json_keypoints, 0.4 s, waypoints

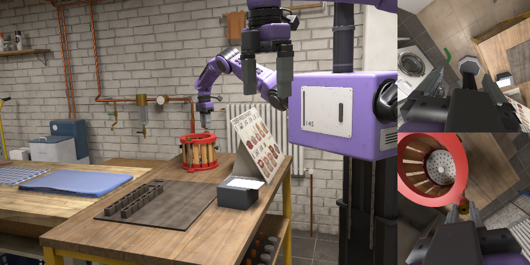R 91 -803 183, 0 0 -100, 6 -100 0, 27. L 536 210 436, 0 0 -100, 0 -100 0, 94. Base. Camera 1006 773 494, -48 -86 -19, -87 49 -6
{"right": {"points": [91.4, -803.5, 302.7, 89.8, -780.0, 182.7, 92.4, -826.9, 182.7]}, "left": {"points": [536.1, 210.4, 556.3, 536.1, 153.4, 436.3, 536.1, 267.4, 436.3]}, "base": [0.0, 0.0, 0.000]}

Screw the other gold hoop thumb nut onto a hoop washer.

{"right": {"points": [91.2, -804.6, 291.8, 90.6, -793.6, 171.8, 91.7, -814.1, 171.7]}, "left": {"points": [536.4, 210.3, 556.1, 536.5, 153.4, 436.1, 536.4, 267.4, 436.1]}, "base": [-0.1, 0.1, 0.000]}
